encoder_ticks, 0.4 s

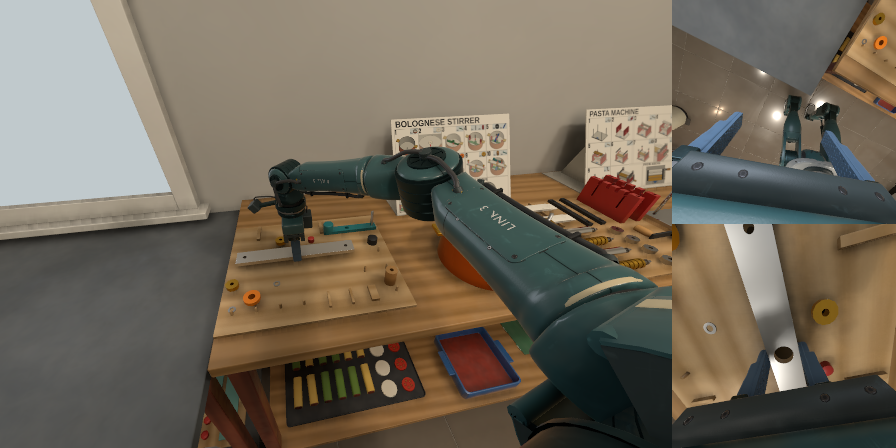R joints 91 15 -111 50 -76 76 -42, 608 -146 28, 0 -1 -100, 97 -24 0, 40. L joints 130 64 -89 124 -53 109 -113, 291 248 310, 0 0 -100, 0 -100 0, 110. Torso joints 334. Base. Head -24 36. Camera 110 -36 477, 74 -33 -59, -41 -91 0
3086,2215,789,2621,1183,2909,1567,40,3531,2778,1032,3464,1445,3290,762,110,334,0,0,2048,1775,2459

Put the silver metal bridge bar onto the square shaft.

3172,2349,797,2769,1185,2956,1579,29,3532,2778,1033,3465,1446,3290,762,110,334,0,0,2048,1774,2459
